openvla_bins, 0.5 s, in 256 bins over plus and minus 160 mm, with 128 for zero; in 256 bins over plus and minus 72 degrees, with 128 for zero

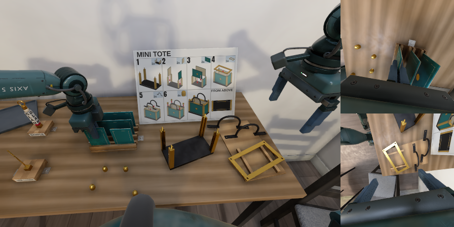R 303 -7 416, 0 73 69, -16 -68 72, 110. L -255 70 558, 0 73 69, -5 -68 73, 3. Base. Head -9 43. Camera 524, 0 -73 -69

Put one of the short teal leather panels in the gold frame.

128 128 128 128 128 128 255 130 69 72 128 129 129 0 128 128 128 128 128
